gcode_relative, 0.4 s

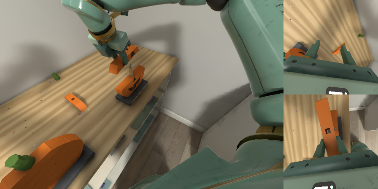R 548 -130 217, 26 -32 -91, -79 -61 -2, 33. L 473 308 269, 33 5 -94, 88 -37 29, 63. Base. Camera 182 -34 459, 56 -28 -78, -45 -89 0

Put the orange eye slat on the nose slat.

T1 G91 G1 X-10.4 Y-6.0 Z-2.1 A0.0 B0.0 C-4.4 S23.3
